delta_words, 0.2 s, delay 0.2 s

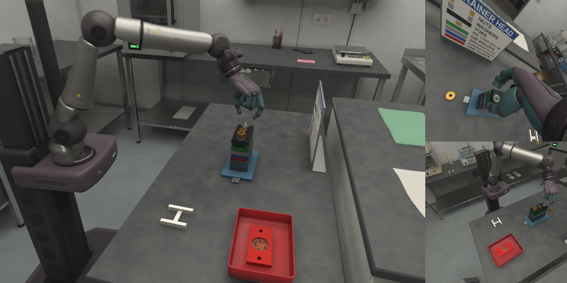R 123 407 929, -1 100 -1, 87 1 -49, 44, tips 15 18 124, 23 77 125, 6 76 125, -10 41 66, -21 39 60. Base. Camera 573, 1 49 87, 100 -1 0

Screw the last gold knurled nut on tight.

R right 17 down 18 away 64 tipaway 1 ccw 43 open 1t500500500i500500500m500500500r500500500l499500499 B500500500
